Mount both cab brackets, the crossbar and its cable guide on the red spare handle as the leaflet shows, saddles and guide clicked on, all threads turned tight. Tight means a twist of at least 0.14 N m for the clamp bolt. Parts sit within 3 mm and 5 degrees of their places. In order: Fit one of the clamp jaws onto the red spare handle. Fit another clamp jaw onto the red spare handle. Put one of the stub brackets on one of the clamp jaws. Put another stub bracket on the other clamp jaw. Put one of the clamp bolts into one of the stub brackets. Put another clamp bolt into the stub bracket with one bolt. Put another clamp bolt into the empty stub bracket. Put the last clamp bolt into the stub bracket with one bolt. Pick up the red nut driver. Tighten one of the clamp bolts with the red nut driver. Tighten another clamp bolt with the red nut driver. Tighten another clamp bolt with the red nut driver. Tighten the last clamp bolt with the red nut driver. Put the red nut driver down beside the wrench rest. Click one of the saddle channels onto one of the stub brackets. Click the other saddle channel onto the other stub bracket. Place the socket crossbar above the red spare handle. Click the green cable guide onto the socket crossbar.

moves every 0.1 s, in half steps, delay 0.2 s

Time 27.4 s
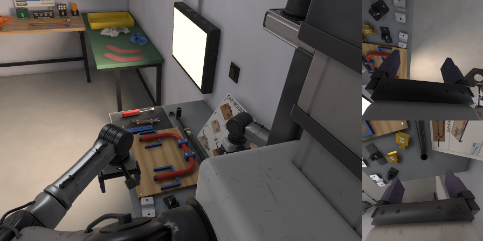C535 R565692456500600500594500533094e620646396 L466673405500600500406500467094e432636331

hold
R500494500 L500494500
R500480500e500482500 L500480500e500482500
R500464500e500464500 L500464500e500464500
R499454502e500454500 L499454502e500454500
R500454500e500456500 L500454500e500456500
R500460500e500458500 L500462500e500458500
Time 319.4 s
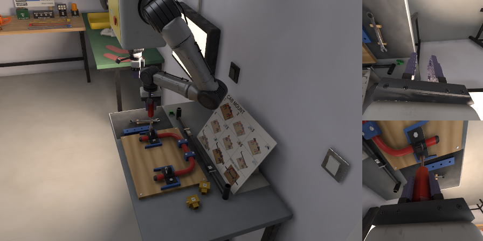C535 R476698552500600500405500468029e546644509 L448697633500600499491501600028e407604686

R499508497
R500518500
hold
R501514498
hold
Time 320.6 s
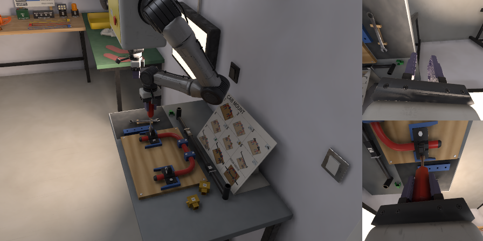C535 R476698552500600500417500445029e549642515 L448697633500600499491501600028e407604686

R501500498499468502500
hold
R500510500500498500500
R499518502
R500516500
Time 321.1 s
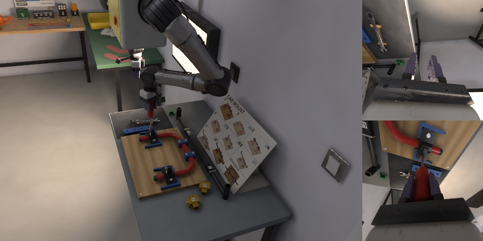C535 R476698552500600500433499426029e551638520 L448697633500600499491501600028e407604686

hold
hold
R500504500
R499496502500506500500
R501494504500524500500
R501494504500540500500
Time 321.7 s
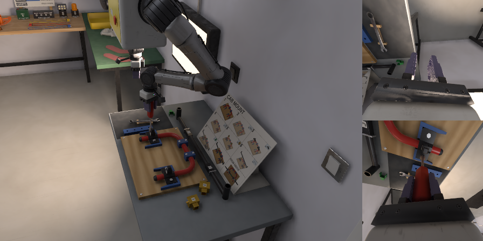C535 R476699552500600500433500426029e550639520 L448697633500600499491501600028e407604686

R499498502500532500500
hold
R499510502
R500520500
R500516500
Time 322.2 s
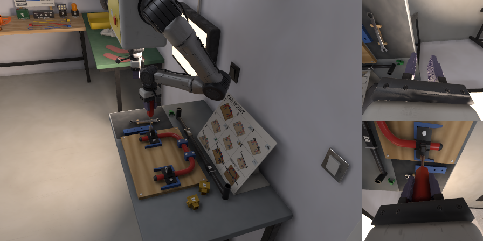C535 R476699553500600500419500441029e549641516 L448697633500600499491501600028e407604686

hold
hold
R501514498502514501500
R501514498502526501500e486516467
R500514500500532500500
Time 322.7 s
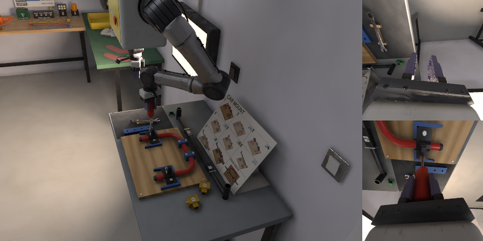C535 R476699552500600500415500447029e548641516 L448697633500600499491501600028e407604686

R500514500500530500500
R500514500502520501500
R501514498502508501500
hold
hold
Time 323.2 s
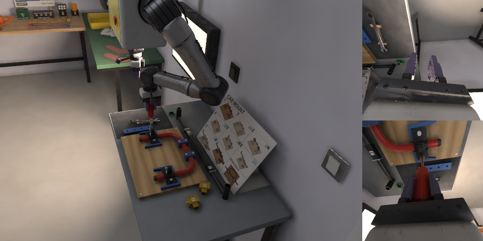C535 R476699552500600500407500462029e546644510 L448697633500600499491501600028e407604686

R502514501500514500500
R502514501502528501500
R501514498502532501500
R501514498502530501500
R502514501500520500500
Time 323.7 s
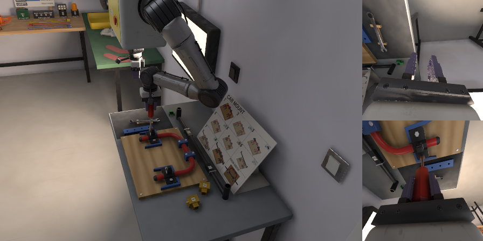C535 R476699552500600500403500477029e544646507 L448697633500600499491501600028e407604686

hold
hold
R501514498
R501514498502504501500
R501514498502514501500
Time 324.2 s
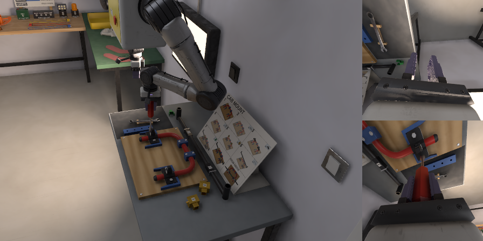C535 R477699553500600500401500486029e543647505 L448697633500600499491501600028e407604686

R500514500500526500500
R500514500500532500500
R501514498502532501500
R501514498502520501500
hold
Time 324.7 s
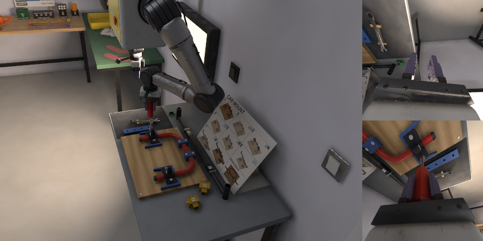C535 R477699552500600500400500509029e540649501 L448697633500600499491501600028e407604686

hold
hold
R500514500502514501500
R500514500500528500500
R501514498502532501500
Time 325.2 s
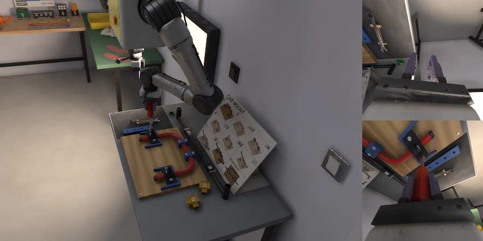C535 R477699553500600500401500517029e539649500 L448697633500600499491501600028e407604686

R503514499502530501500e479510469
R503514499502520501500
R500514500500508500500
hold
hold
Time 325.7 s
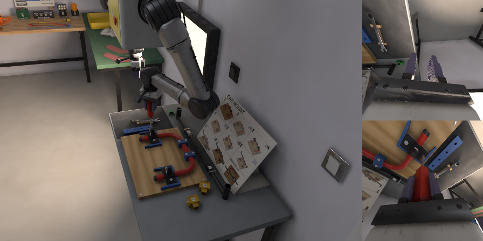C535 R477699553500600500406500534029e535651495 L448697633500600499491501600028e407604686

R501514498502514501500
R501514498502528501500
R501514498502532501500
R500514500500530500500
R502514501500520500500
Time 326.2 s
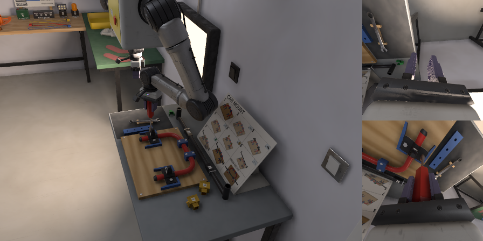C535 R477699552500600500412500548029e532652492 L448697633500600499491501600028e407604686

hold
hold
hold
R501514498502490501500
R501512498502482501500
R500504500500486500500
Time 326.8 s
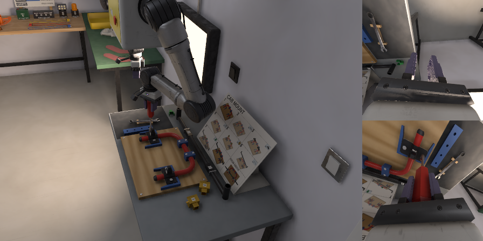C535 R477699552500600500417500555029e531652492 L448697633500600499491501600028e407604686

R500494500
R500488500
R500484500500496500500
R500482500500484500500
R500478500500470500500
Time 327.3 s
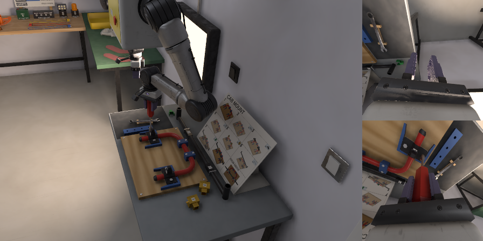C535 R477698552500600500412500548029e533652493 L448697633500600499491501600028e407604686

R500478500500454500500
R497480501500440500500
R496484501499436502500
R498488499499442502500e529482536
R499492497500456500500
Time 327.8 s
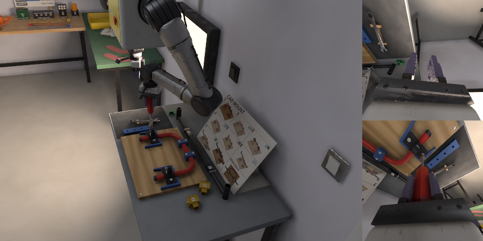C535 R476692552500600500400500505029e541648502 L448697633500600499491501600028e407604686

R499496497500472500500
R500498500500486500500
hold
hold
hold
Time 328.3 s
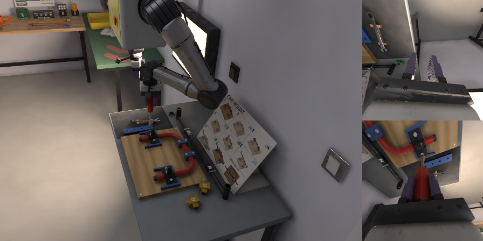C535 R476691552500600500402500481029e544646507 L448697633500600499491501600028e407604686

hold
R499508502500498500500
R499520502
R501530504500498500500
R501534503500498500500
R501530503
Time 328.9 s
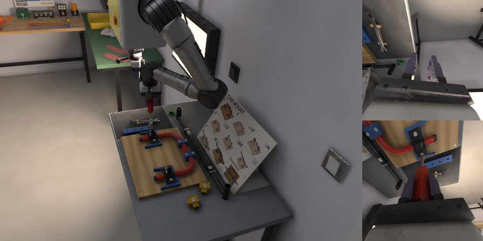C535 R476694552500600500402500480029e544646507 L448697633500600499491501600028e407604686

R502524501
R500518500
R500514500
R500516500
hold
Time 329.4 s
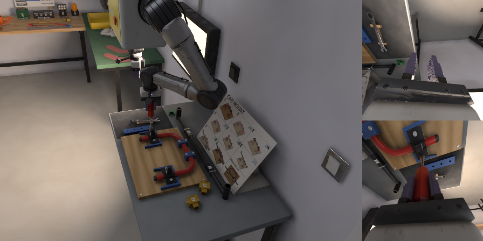C535 R476699553500600500402500479029e543646507 L448697633500600499491501600028e407604686

hold
R501504498
R501496498502504501500
R501494498500524500500
R503494499500540500500
R501496498500530500500
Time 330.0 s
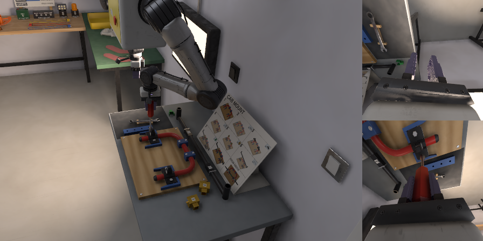C535 R476698553500600500401500486029e543647505 L448697633500600499491501600028e407604686

R500500500500512500500
R499510502
R500520500
R500514500
hold
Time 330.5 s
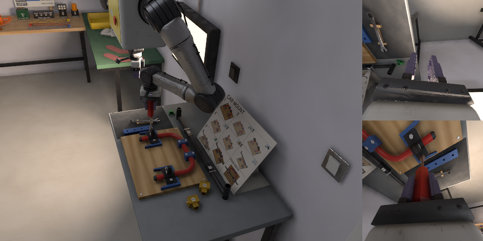C535 R477700553500600499400500500029e541648502 L448697633500600499491501600028e407604686

R499500502
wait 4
R499498502
hold
hold
R499500502
hold
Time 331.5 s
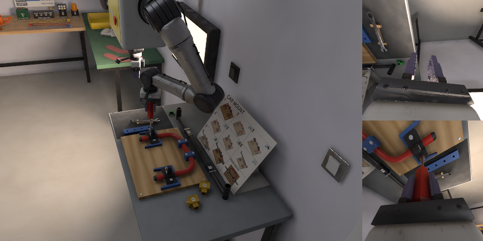C535 R477701553500600499400500500029e540648503 L448697633500600499491501600028e407604686

R499500502502526501500e482510474
R502500501502574501500
R500500500504608501500
R500500500502618501500
R500500500502620501500
R501500498502620501500
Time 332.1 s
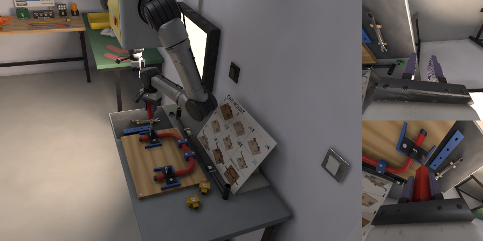C535 R477701553500600499423500563029e529653490 L448697633500600499491501600028e407604686

R501500498502618501500
R500500500502620501500
R498498499500620500500
R498498499502620501500
R498500499502618501500
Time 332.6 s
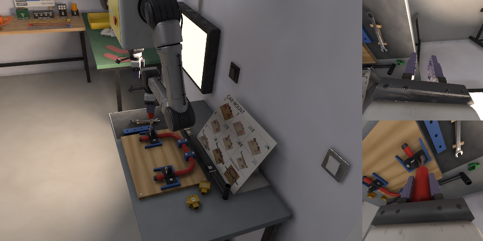C535 R477701552500600500534500594029e506657476 L448697633500600499491501600028e407604686

R498500499502618501500
R497500501500618500500
R497500501500618500500
R497500501502618501500
R497498501502620501500
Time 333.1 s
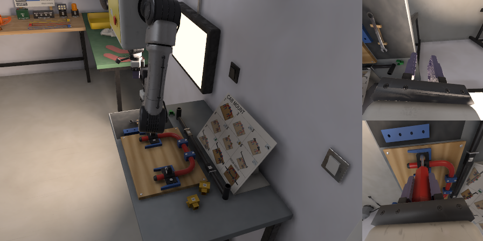C535 R477701552500600500599500512029e480655470 L448697633500600499491501600028e407604686

R497498501502618501500
R497498503500620500500
R497498503502618501500
R499498504502618501500
R501498504502620501500
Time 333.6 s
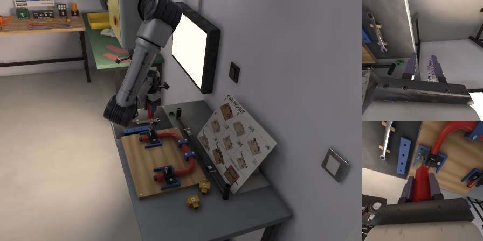C535 R476701552501600500554500416029e451648474 L448697633500600499491501600028e407604686

R500498506501618503500
R502498505502618501500e415448569
R502498505502618501500e427448571
R501498504500592500500e456466550
R501498503500544500500
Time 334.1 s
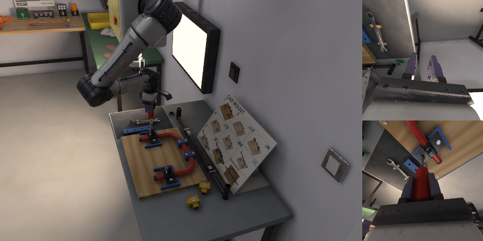C535 R476701552500600500450500413029e426634491 L448697633500600499491501600028e407604686

R501498503502512501500
hold
hold
R499486502
R499474502503498499500
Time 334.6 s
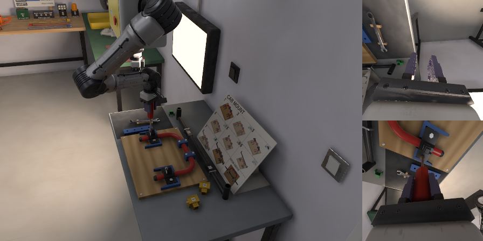C535 R476701552500600499441499419029e424632494 L448697633500600499491501600028e407604686

R499480502503488499500
R499494497500472500500
R501500498500438500500
R501500498500404500500e568550436
R501500496500386500500
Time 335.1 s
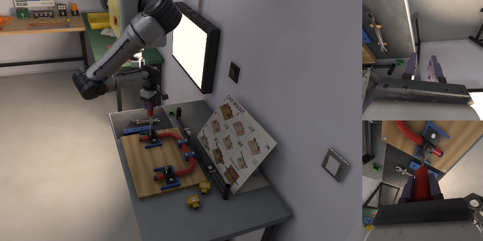C535 R476697553500600500471500404029e427635489 L448697633500600499491501600028e407604686

R501500496500382500500
R499500497500382500500
R501500498500384500500e603546457
R501500498500384500500
R503500499500384500500
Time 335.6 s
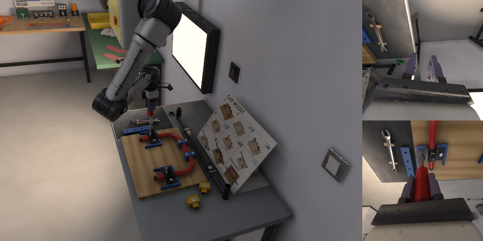C535 R476697552501600500572500430029e452648474 L448697633500600499491501600028e407604686

R503500499500384500500
R504500499500382500500
R502498501500384500500
R501498503500384500500
R501500503500382500500
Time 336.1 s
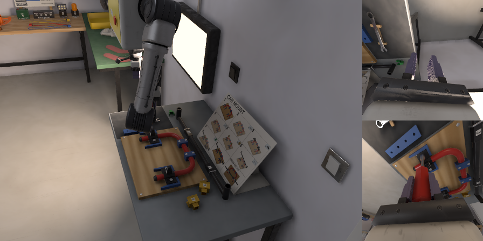C535 R476697552500600501595499531029e480655470 L448697633500600499491501600028e407604686

R504500501500384500500
R503500503500384500500
R501498503500382500500
R501498504500384500500
R499498504499384502500
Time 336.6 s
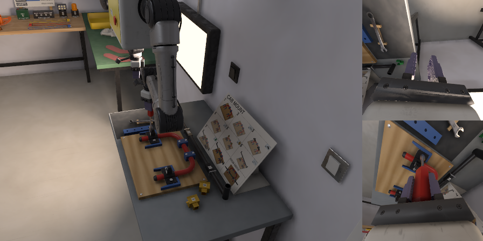C535 R477697552500600501515499599029e506657475 L448697633500600499491501600028e407604686

R499500504499382502500
R501500504500382500500
R499498504500384500500
R497498503500384500500
R497500503500384500500
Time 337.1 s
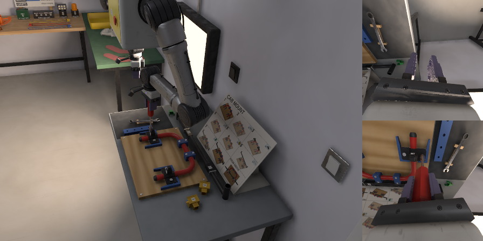C535 R477697552500600500426500568029e529653489 L448697633500600499491501600028e407604686

R499500502500392500500
R499498502499432502500
R497498501499474502500
hold
hold
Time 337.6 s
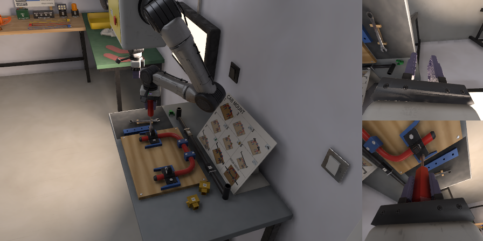C535 R476697552500600500400500499029e542647504 L448697633500600499491501600028e407604686

R504512501
R504524499
R503520499
hold
hold
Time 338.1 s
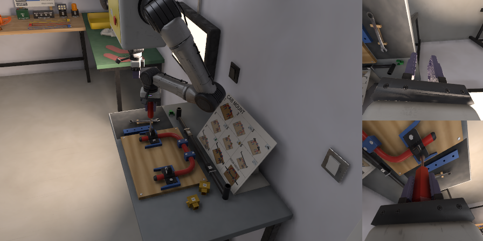C535 R477701552499600500400499500029e542648503 L448697633500600499491501600028e407604686

hold
R499498502501550498500
R499498502501600498500
R500500500503618499500
R502500501502618501500
R502500501502618501500e418522432
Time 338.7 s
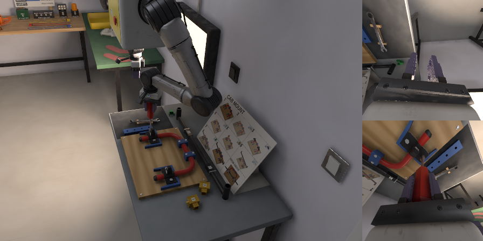C535 R477701552501600500411501545029e532652493 L448697633500600499491501600028e407604686

R500500500502620501500
R498500499502620501500
R500500500502618501500
R498500499502618501500
R498500499502620501500
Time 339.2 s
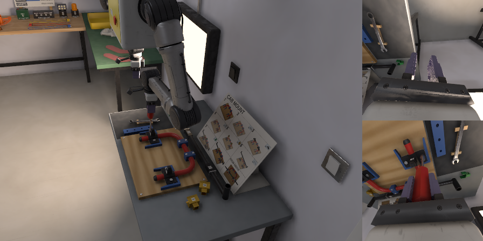C535 R477701552500600500512500599029e510657477 L448697633500600499491501600028e407604686

R498500499502620501500
R497498501502618501500
R497498501502618501500
R497498501502618501500
R497498501502618501500
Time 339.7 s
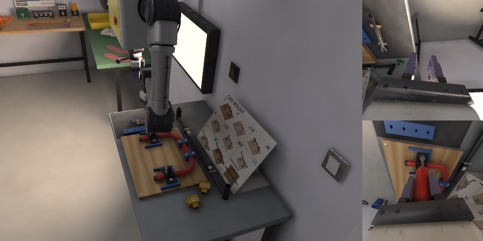C535 R477701551501600500590499543029e483656470 L448697633500600499491501600028e407604686

R497498503502618501500
R497498503502618501500
R499498504502618501500
R499498504502620501500
R500498506502618501500e405462544
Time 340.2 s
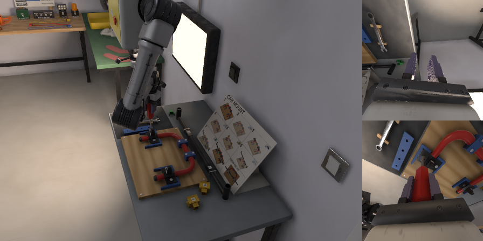C535 R476701551501600500579499438029e455649473 L448697633500600499491501600028e407604686

R500498506502618501500
R502498505502618501500
R502498505502620501500e417446570
R502498505502610501500
R501498503503568499500
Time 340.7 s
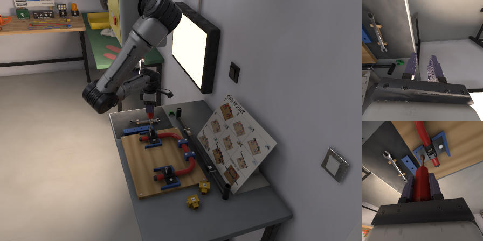C535 R476701552500600499479500402029e430637488 L448697633500600499491501600028e407604686

R501498503503524499500
hold
hold
R501486504
R501474503
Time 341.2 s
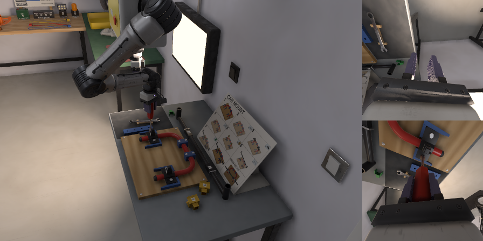C535 R476701552500600500441500419029e424632494 L448697633500600499491501600028e407604686

R499480502503490499500
R498494499500472500500
R498500499500436500500e544536456
R501500498500402500500
R502500494498386499500
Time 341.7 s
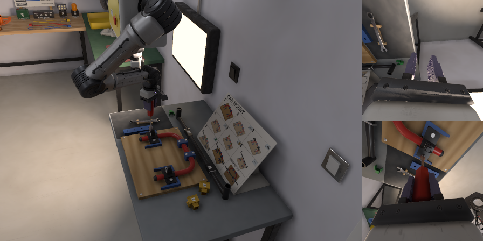C535 R476698553500600500454500411029e427635489 L448697633500600499491501600028e407604686

R499500497498384499500e592554440
R501500498500384500500
R501500496500382500500
R501500496499382502500
R503500499499384502500
